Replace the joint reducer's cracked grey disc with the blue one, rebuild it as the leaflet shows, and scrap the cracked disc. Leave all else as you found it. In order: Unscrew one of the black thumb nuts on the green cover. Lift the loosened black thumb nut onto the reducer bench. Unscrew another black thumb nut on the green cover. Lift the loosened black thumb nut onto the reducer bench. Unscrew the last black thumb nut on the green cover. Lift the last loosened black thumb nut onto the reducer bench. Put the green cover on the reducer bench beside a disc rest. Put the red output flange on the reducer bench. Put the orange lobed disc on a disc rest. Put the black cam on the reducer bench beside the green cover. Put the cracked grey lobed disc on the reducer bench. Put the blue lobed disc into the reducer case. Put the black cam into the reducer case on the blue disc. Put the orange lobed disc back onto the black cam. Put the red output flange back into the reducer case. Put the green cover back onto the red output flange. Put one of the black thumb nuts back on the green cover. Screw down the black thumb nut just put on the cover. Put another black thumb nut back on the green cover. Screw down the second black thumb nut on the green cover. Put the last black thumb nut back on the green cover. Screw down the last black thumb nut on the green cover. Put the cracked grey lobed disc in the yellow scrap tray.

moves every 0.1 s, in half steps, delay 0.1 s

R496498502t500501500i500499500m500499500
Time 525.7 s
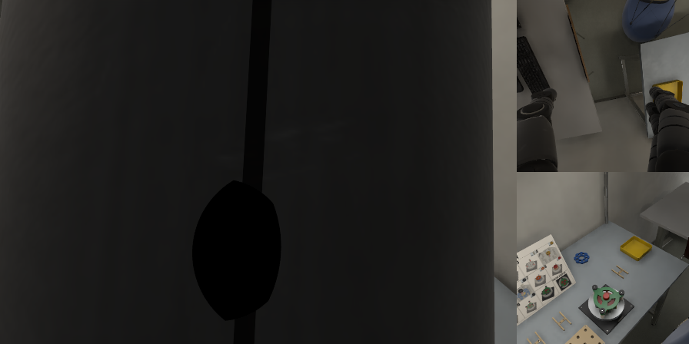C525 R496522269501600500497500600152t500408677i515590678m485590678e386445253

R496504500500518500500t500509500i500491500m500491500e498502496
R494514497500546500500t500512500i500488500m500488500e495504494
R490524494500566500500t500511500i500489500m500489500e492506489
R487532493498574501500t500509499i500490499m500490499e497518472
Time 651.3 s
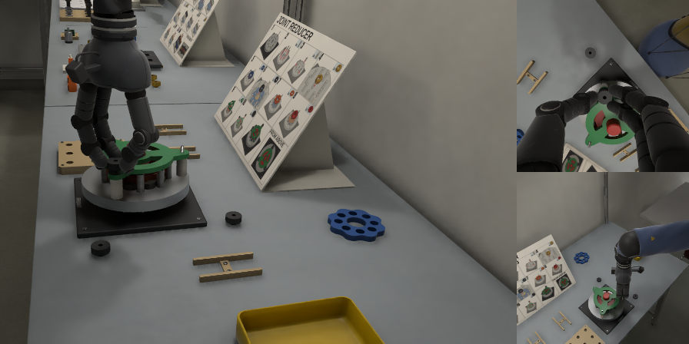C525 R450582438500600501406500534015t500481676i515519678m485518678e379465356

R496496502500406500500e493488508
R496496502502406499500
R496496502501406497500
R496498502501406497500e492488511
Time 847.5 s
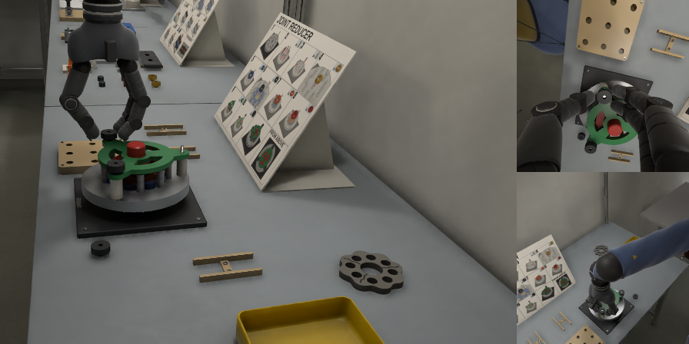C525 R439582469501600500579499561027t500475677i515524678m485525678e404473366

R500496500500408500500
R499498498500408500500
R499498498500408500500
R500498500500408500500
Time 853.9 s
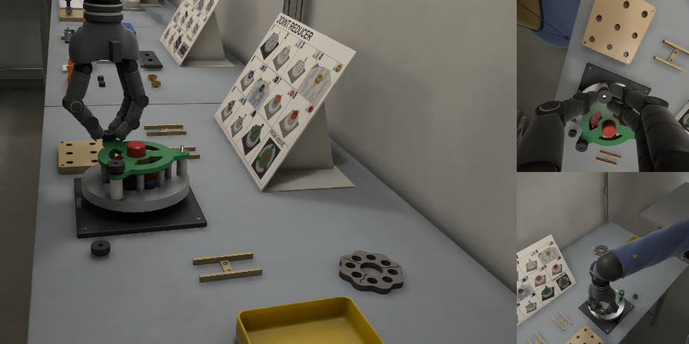C525 R439582469501600501589499545015t500481676i515519678m485518678e406474365

Rt500499500i500501500m500501500
Rt500498500i500503500m500503500
Rt500497499i500504500m500504500
Ri500504500m500504500
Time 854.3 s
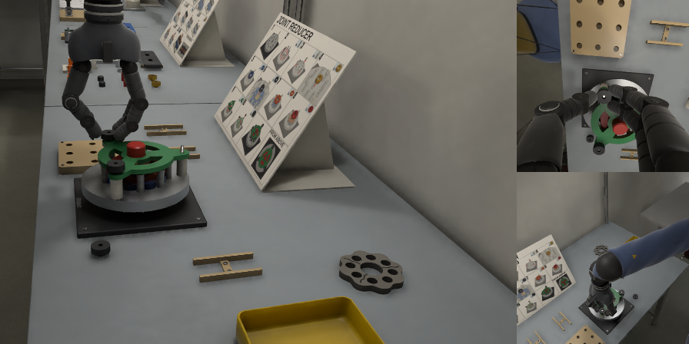C525 R439582469500600501594499533020t500478676i515520678m485520678e406474365

Rt500498500
R497496499500490500500i500502500m500502500e494498497
R497496499500456500500e473474505
R497496499499422498500t500499500
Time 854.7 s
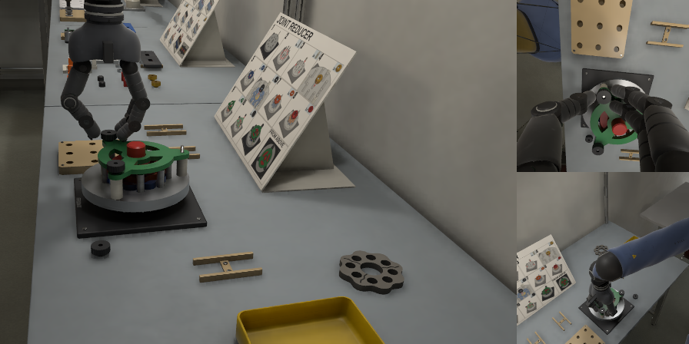C525 R439582469500600501591500541025t500476676i515524678m485523678e403471366

R497496499499410498500
R499498498500408500500
R499498498501408502500
R500496500500410500500e508514489
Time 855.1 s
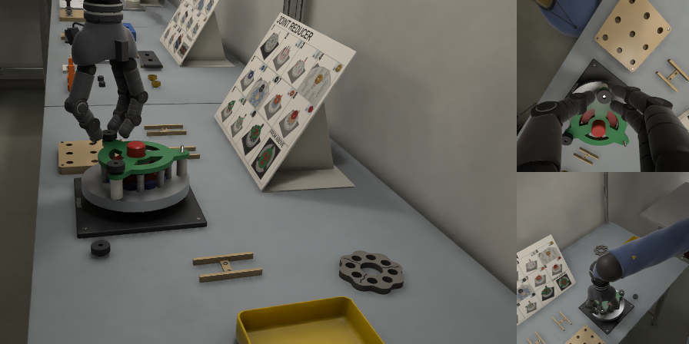C525 R439582469501600500545499589026t500475676i515524678m485524678e401469367

R500496500500410500500
R500498500500410500500
R498496501500408500500
R498496501499406498500
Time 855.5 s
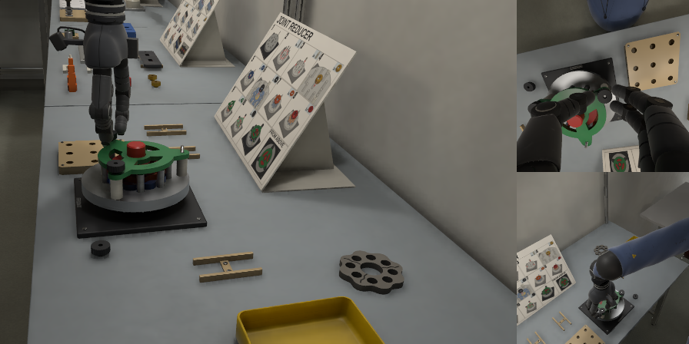C525 R440582468500600501477499597027t500475676i515524678m485524678e401470367

R499498503499408498500
R499498503500408500500
R499498503500408500500
R498496501500408500500
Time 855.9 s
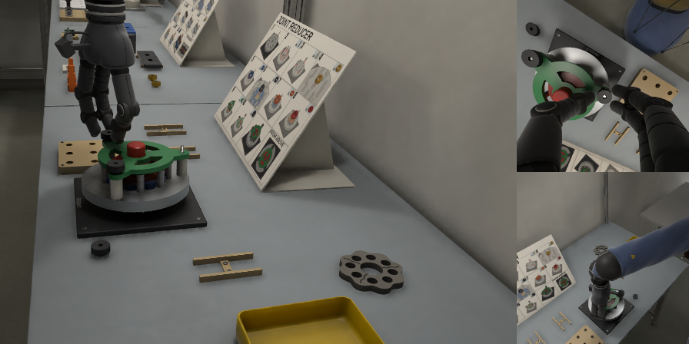C525 R440582469500600501419500559027t500475676i515524678m485524678e400468368

R496496502500408500500
R497496504500406500500
R497498504500406500500
R497498504500408500500
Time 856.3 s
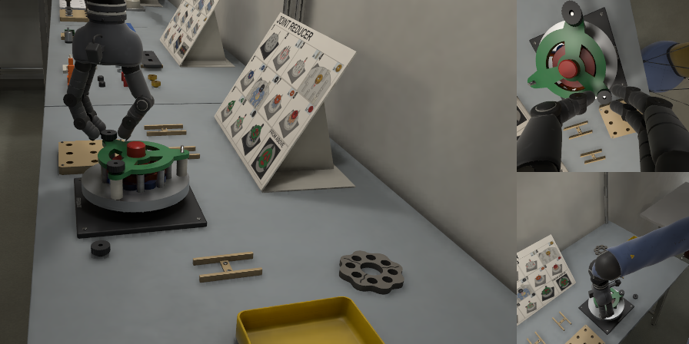C525 R440582469500600500400500491027t500475676i515524678m485524678e399466370

R496498502500406500500
R496496502500406500500
R495496503502408499500
R495496503502408499500
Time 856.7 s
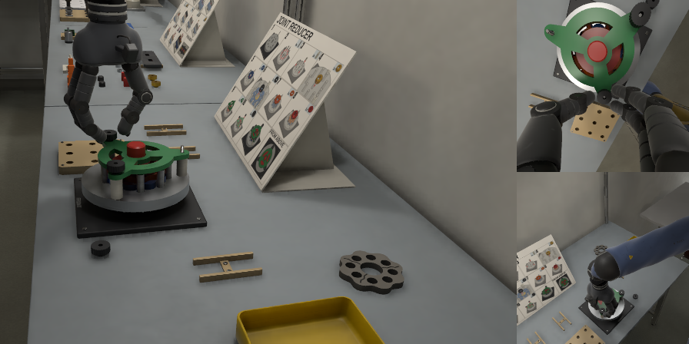C525 R440582470500600500431500428027t500475676i515524678m485524678e398464371

R494498501500408500500e501502497
R496498500500408500500
R496498502500406500500
R496496500500408500500
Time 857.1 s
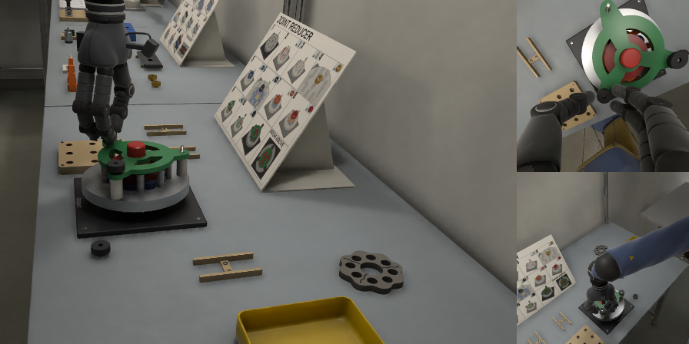C525 R439582470500600500495501400027t500475676i515524678m485524678e397463371

R494496501500408500500
R496498500500408500500
R495498498500408500500
R495496498500406500500t500504501i500495500m500495500
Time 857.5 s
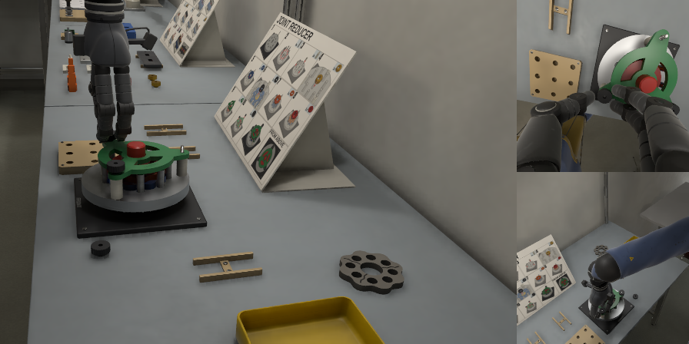C525 R439582470500600500561500421027t500475676i515524678m485524678e395461372

R496496497502408499500
R497496499502410499500t500504500i500495500m500495500
R497498499500440500500t500506500i500494500m500495500e506508495
Rt500506500i500499500m500499500e520520490
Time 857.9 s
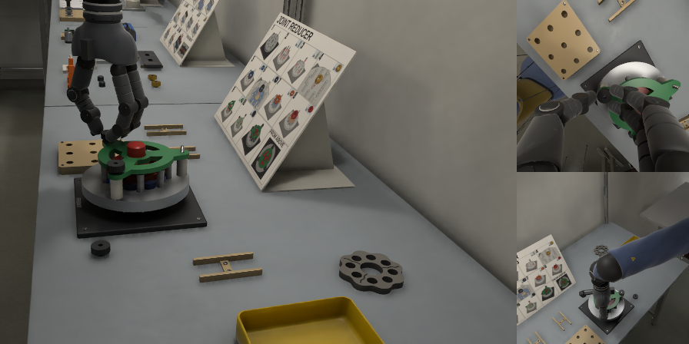C525 R438582469501600501597499476019t500479677i515520679m485519678e394461372

R497498504500528500500t500501500i500498499m500499500e533534481
R497498504500568500500t500504498i500495498m500496499
R499498503500586500500t500507496i500492497m500492497
R499498503500592500500t500510496i500491497m500491497
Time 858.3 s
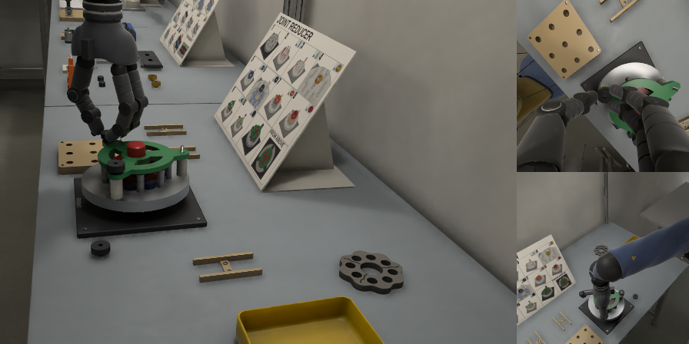C525 R439582469501600501586500450016t500480677i515519678m485518678e398465370

R499498503499592498500e512514494
R499498503499594498500t500510496
R501498502500594500500
R501498502500592500500
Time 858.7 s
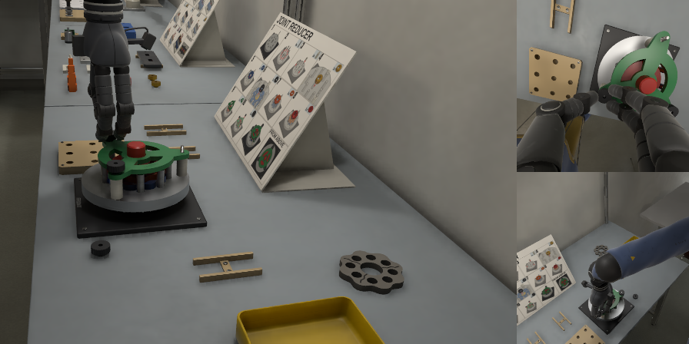C525 R439582470501600500533500405015t500481676i515518678m485517678e400467369

R501498502500594500500
R500498500500592500500
R502498499499594498500
R502498499499594498500
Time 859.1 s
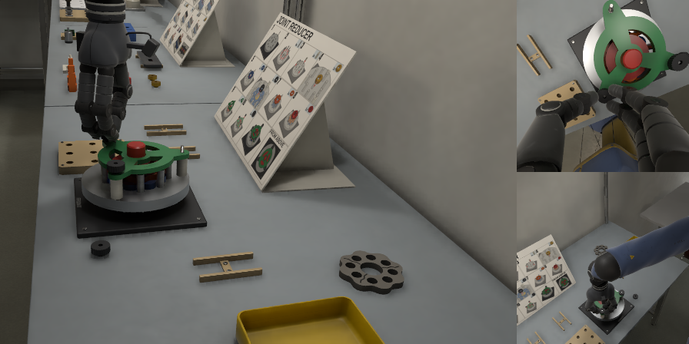C525 R439582470500600501463501407014t500481676i515518678m485517678e401468369

R499498498500594500500
R499498498500592500500
R499498498500592500500e511516490
R499498498499594498500
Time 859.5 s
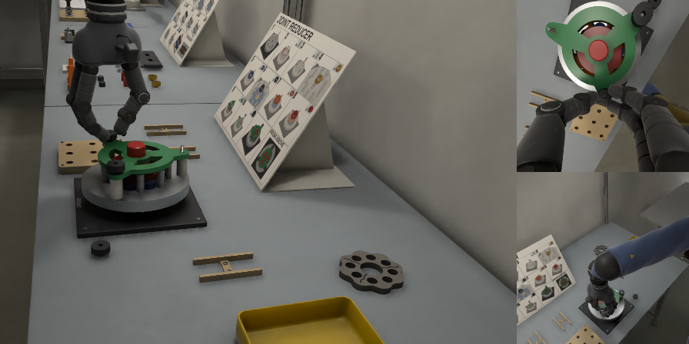C525 R440582470500600501411501454014t500481676i515519678m485517678e403470368

R498498496499592498500e496500497
R498498496500590500500
R496498497500590500500
R496498497500592500500
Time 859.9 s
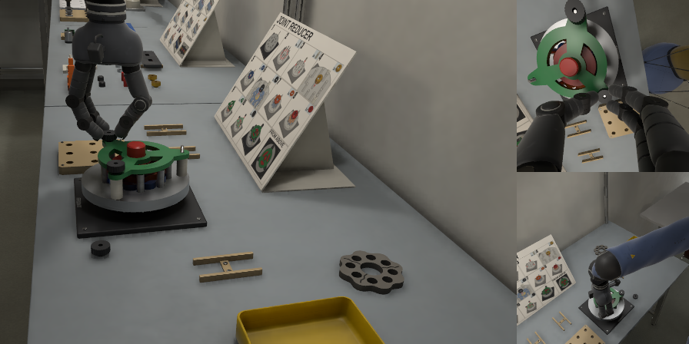C525 R440582469501600501403500523014t500481676i515519678m485517678e402470367

R496498497500592500500
R496498497500594500500
R495498498500594500500
R495498498500592500500
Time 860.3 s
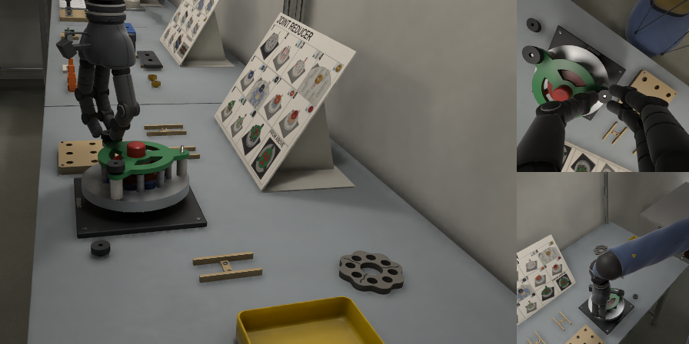C525 R440582469501600501441500581014t500481676i515519678m485517678e403471366

R495498498500592500500
R494498501500594500500
R494498501500594500500
R496498502500592500500i500495498m500490496
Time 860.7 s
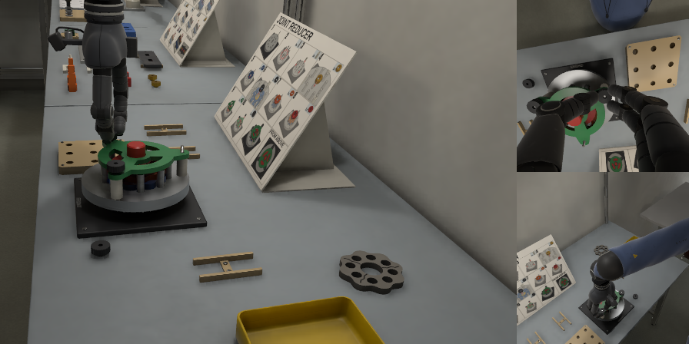C525 R439582468501600501508499600013t500482676i515516677m485519679e403472365

R498498501500594500500
R498500501500596500500t500507498i500498500
R498502501500594500500t500503499i500502501m500494498
R498502501500594500500
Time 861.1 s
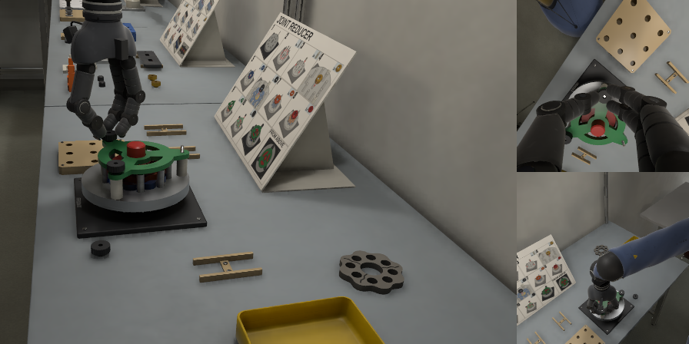C525 R438581469501600501571499570010t500484675i515514677m485518678e404473366

R500502500500578500500t500501500i500502501m500496499
R499504498500538500500t500501500i500501500m500499500
Rt500499500i500501500m500502500
Rt500497500i500503500m500504500
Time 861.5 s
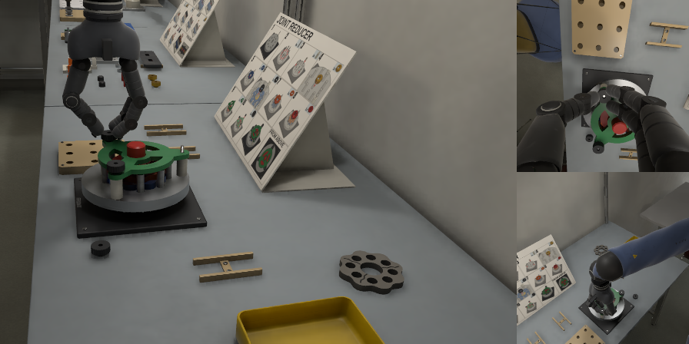C525 R438581469501600501594499533011t500483675i515514677m485518678e404473365

Rt500496500i500504500m500504500
Rt500494501i500507501m500505501
Rt500493501i500510502m500505500
R499494498i500511503m500503500
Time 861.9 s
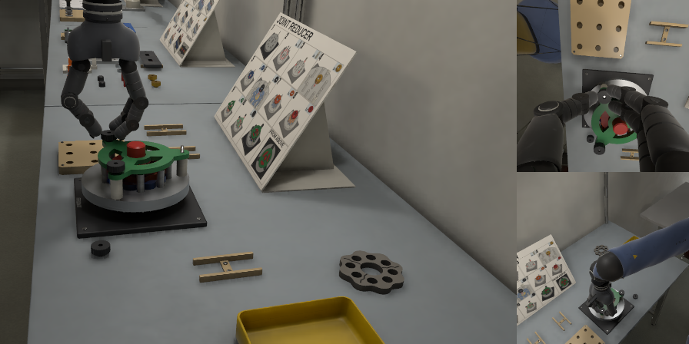C525 R439582469501600501594499533020t500478676i515518676m485522678e405473365

R498480501t500498501i500509502m500501500e498502496
R499470494500492500500t500496500i500506500m500504500e485494492
R502468470500472500500t500496500i500503500e452480482
R508472446500452500500i500501500e432476473
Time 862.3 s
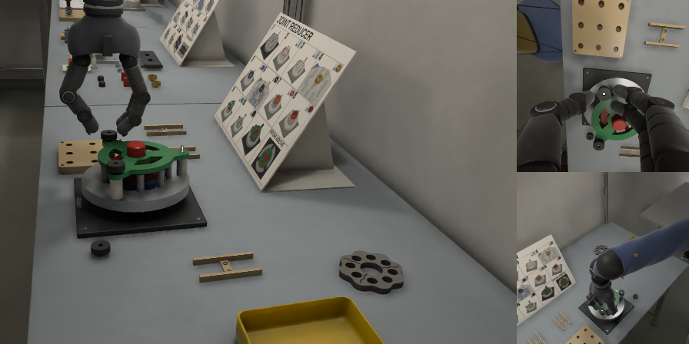C525 R439578467500600501593499538031t500473676i515528678m485526678e399471363

R511482431500438500500e423478470
R515492425499432498500e437494465
R512498428499430498500e456512460
R512500428498428501500e456502471
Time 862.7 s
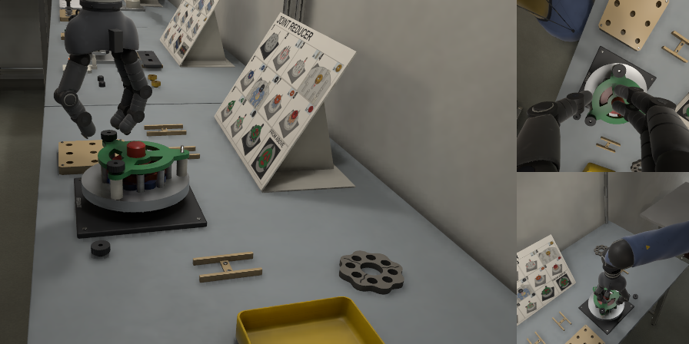C525 R442575452500600502565499576035t500470676i515528678m485528678e385469355

R511500431497426499500e453494479
R511498434497426499500e459500478
R511500434497428499500e465506476
R512502433499428498500e464506478
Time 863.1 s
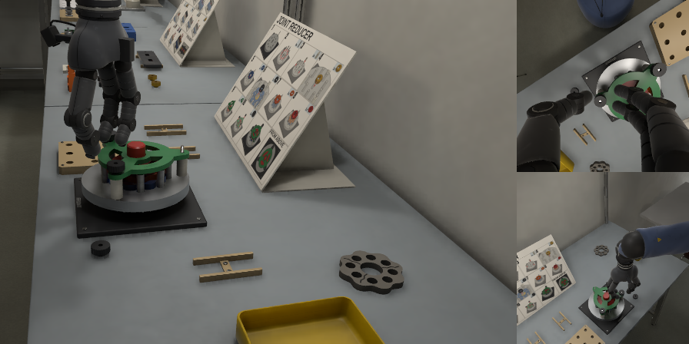C525 R445576436499600501514499599035t500470676i515528678m485528678e375470350

R512502433499426498500
R510514436496426497500
R509532443496424497500
R507550453499422498500
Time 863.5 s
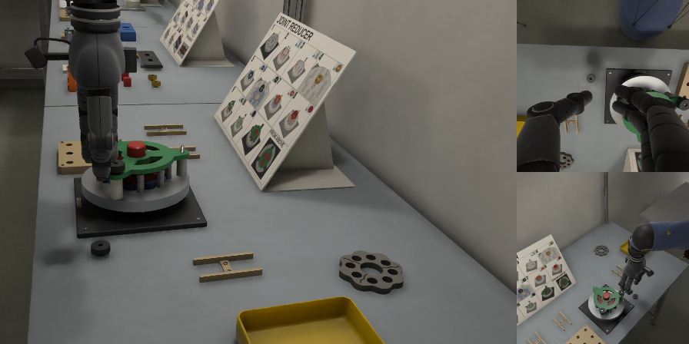C525 R448579422500600501458499591035t500470676i515528678m485528678e369472345

R505564470499422498500
R501566484499426498500e520520492
R499556494499434498500
R498542496498452496500
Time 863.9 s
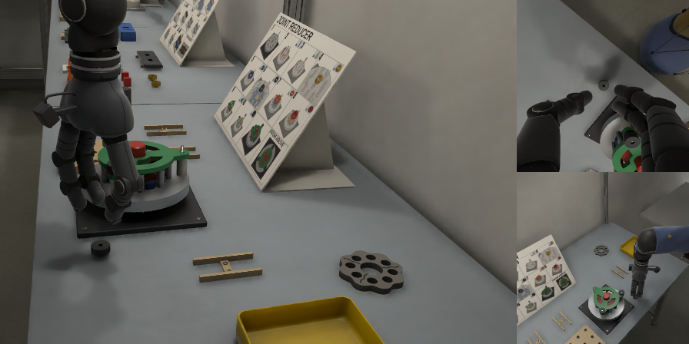C525 R450593415500600501415499553035t500470676i515528678m485528678e372476342

R497526499499476498500
R496512500
R498504501
R498500501
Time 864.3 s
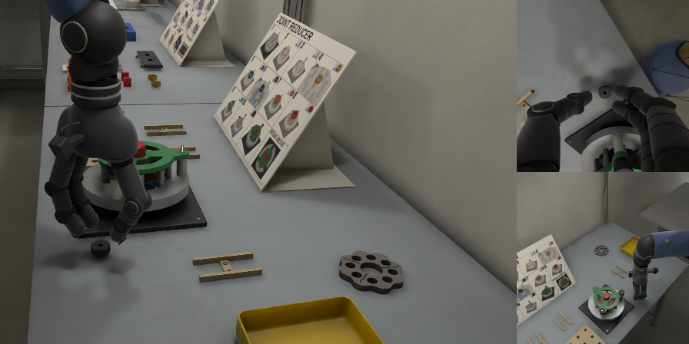C525 R449599415500600501408500538035t500470676i515528678m485528678e374478342

hold
hold
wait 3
R497504504
R497512506
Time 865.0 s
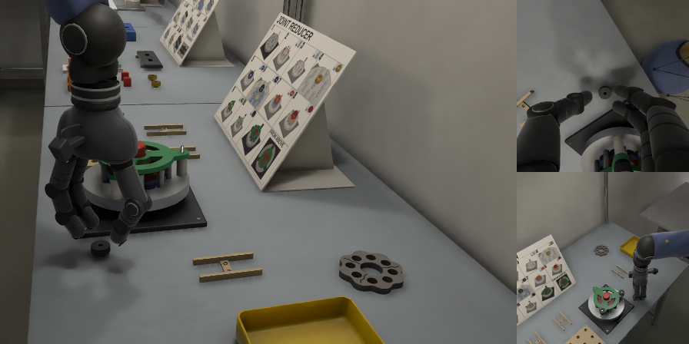C525 R450600415500600501408500539035t500470676i515528678m485528678e374478342

R498518505
R497518504
R496516502
R498512501
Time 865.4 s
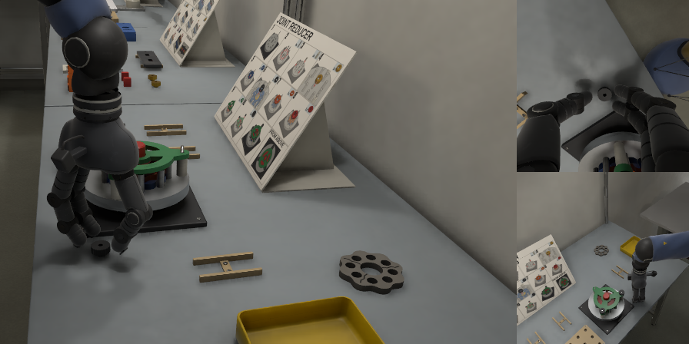C525 R450604416500600501408500539035t500470676i515528678m485528678e377481341

R498506501
R497502499
R496500500
hold
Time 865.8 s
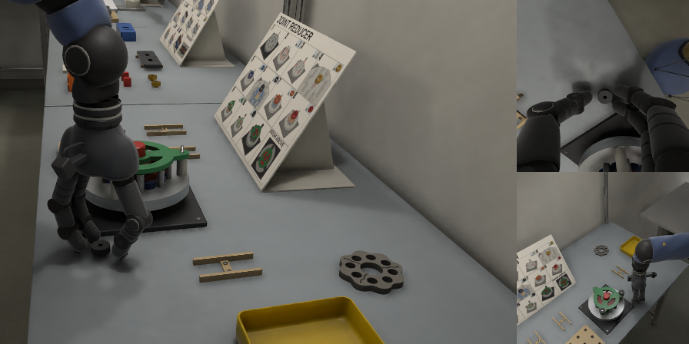C525 R449605416500600501408500539035t500470676i515528678m485528678e378481341

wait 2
Rt500504500i500495500m500495500
hold
Rt500504500i500495500
Rt500504500i500494500m500495500
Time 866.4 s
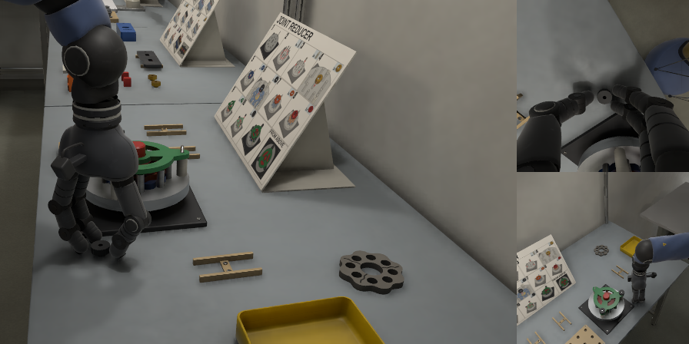C525 R449605416500600501408500539027t500474676i515524678m485524678e378481341

Rt500504500i500495500m500496500
Rt500504500i500494500m500495500
Rt500504500i500494500m500495500
Rt500501500i500494500m500495500
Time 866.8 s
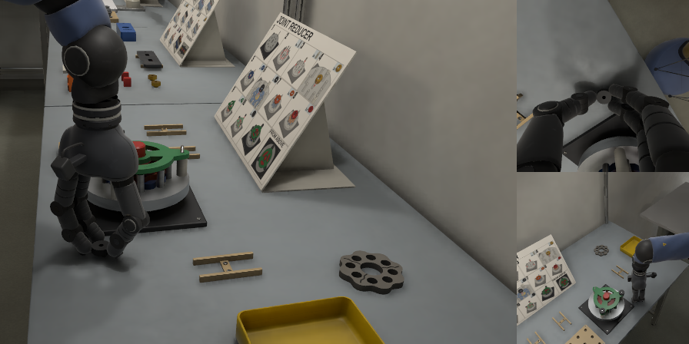C525 R449605416500600501408500539018t500478677i515518679m485519678e378481341

Ri500498499m500499500
Rt500505498i500496498m500498499
Rt500510497i500495497m500496498
Rt500511496i500493497m500494497
Rm500493498
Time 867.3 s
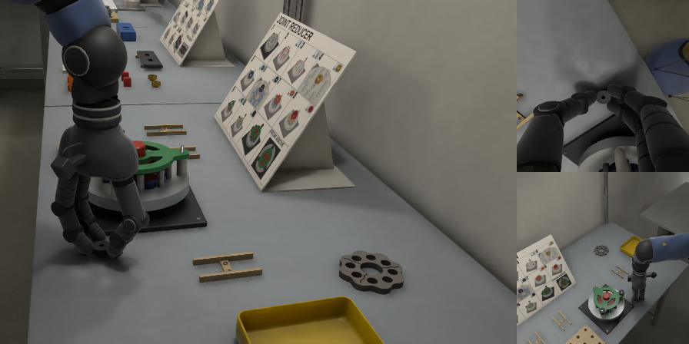C525 R450605416500600501408500539016t500479676i515517678m485518678e378481341

Ri500492498
R498492501
R498486501
R498476501
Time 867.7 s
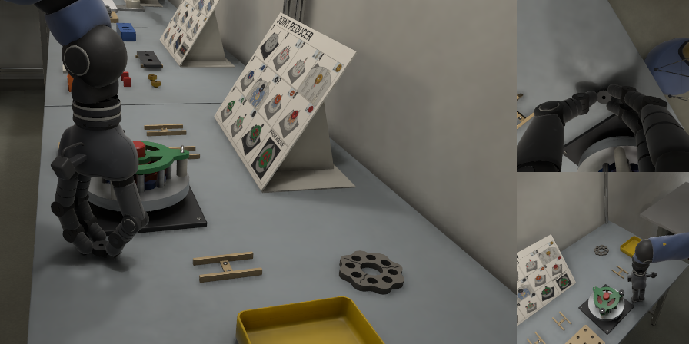C525 R450605416500600501408500539016t500479676i515517678m485517678e377481341

R496466502
R496468502
hold
R497494499
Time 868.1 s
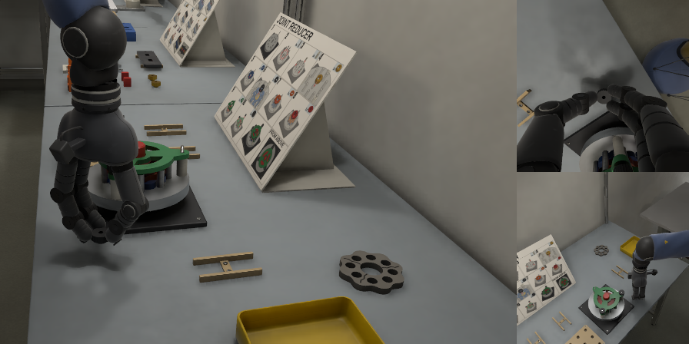C525 R449599416500600501408500539015t500479676i515517678m485517678e375478342

hold
hold
R498484501499474498500
R499468503500444500500
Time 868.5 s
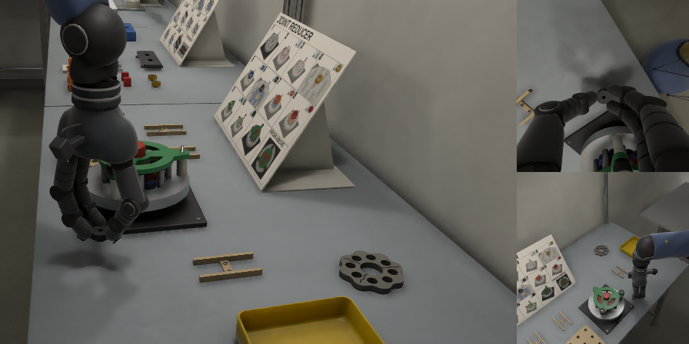C525 R449599416500600501407500536015t500479676i515517678m485517678e374478342

R499446503500430500500
R500430504500426500500e467458524
R502422512500422500500e483482511
R507424521500416500500e501494506
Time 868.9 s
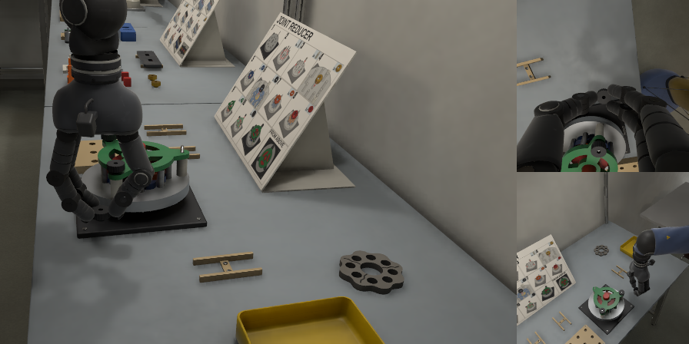C525 R450586417501600500401500483015t500479676i515517678m485517678e368471346

R518444538501412502500
R525462557501410502500
R530478570500408500500
R529490573500406500500
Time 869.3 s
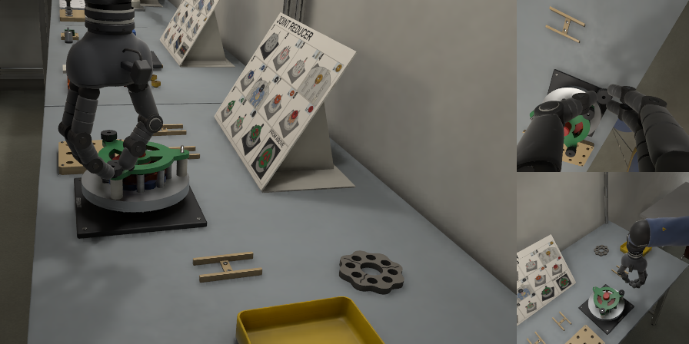C525 R454576427500600500434500425015t500479676i515517678m485517678e375464355

R530496570502410499500e568506530
R531496572502410499500e569512525
R533496571502412499500e572518526
R530494575502416499500e567512533
